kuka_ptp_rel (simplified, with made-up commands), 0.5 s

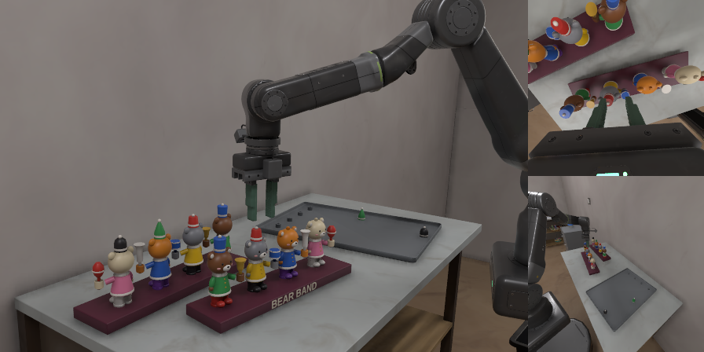R joints -34 50 56 0 73 66, 619 299 179, 0 0 -100, -53 -85 0, 33. Torso joints 441. Base. Camera 254 1192 458, 37 -91 -21, -93 -38 2

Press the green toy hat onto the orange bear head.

PTP_REL {A1 8.13, A2 -6.04, A3 12.86, A4 -0.06, A5 -6.81, A6 -8.10}
